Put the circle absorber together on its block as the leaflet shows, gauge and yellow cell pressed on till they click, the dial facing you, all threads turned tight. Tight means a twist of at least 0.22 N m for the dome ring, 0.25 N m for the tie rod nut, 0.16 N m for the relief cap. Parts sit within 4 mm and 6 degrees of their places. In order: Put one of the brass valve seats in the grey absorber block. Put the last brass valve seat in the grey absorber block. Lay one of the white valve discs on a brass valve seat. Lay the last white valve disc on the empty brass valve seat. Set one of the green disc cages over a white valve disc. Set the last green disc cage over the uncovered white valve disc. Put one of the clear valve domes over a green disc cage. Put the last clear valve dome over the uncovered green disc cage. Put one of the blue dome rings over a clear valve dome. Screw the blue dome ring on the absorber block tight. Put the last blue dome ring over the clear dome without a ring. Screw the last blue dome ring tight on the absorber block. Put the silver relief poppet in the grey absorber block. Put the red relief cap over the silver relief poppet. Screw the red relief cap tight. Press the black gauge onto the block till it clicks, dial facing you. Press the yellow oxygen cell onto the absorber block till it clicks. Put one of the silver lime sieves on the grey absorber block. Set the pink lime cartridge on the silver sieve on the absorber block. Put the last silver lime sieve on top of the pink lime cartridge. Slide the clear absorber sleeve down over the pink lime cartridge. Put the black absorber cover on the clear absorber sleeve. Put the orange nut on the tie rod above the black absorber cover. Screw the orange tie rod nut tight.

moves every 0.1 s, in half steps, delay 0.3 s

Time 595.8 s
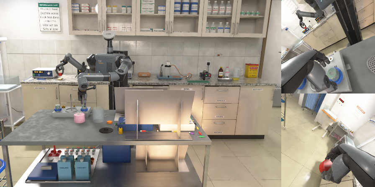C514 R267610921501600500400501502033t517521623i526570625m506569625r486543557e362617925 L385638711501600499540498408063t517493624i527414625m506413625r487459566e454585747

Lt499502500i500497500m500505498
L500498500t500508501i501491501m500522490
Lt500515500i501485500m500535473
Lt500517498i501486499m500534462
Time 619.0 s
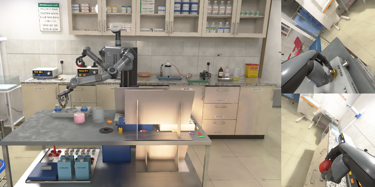C514 R309593984501600500404501528033t517521623i526570625m506569624r486543557e402599963 L335648731506597476597500524009t516471623i525437624m506455564r487458557e435586785

L500480500i500501500m500499504r500501504
L504462499501500501500i500502500
L525456500504496501500r500500501
L551456504506492503500r500500501e568520467
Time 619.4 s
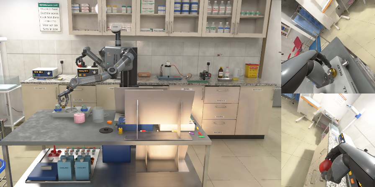C514 R309593984501600500404501528033t517521623i526570625m506569624r486543557e402599963 L335647731506597477597500524012t517473623i525432625m506457573r487460565e435586785

L571452504506490503500e587522466
L583448505508490503500
L589446505508492503500
L589446505507492502500
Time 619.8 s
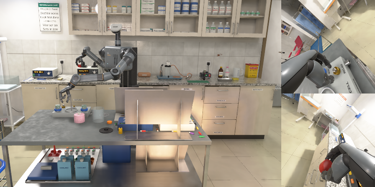C514 R309593984501600500404501528033t517521623i526570625m506569624r486543557e402599963 L340639732505598479596501527012t517473623i525434625m506456574r487460566e444589781

L588446507507490502500
L588446507508490500500
L590446507508492500500
L590446507508492500500
